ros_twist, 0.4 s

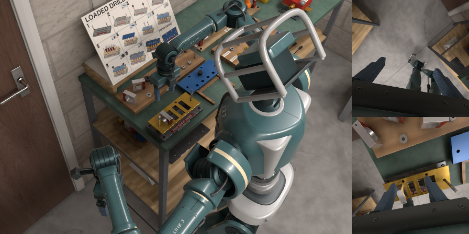R 434 -94 127, 0 1 -100, -25 -97 -1, 64. L 302 382 186, 0 0 -100, 39 -92 0, 110. Base. Camera -129 747 1286, 31 -52 -79, -83 -56 4

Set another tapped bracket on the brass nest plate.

right_twist: {linear: {x: 0.152, y: -0.176, z: -0.003}, angular: {x: -0.02, y: -0.01, z: -0.27}}
right_gripper: {position: 0.066}
left_twist: {linear: {x: 0.000, y: 0.000, z: 0.000}, angular: {x: 0.00, y: 0.00, z: 0.00}}
left_gripper: {position: 0.110}
cmd_vel: {linear: {x: 0.000, y: 0.000}, angular: {z: 0.000}}
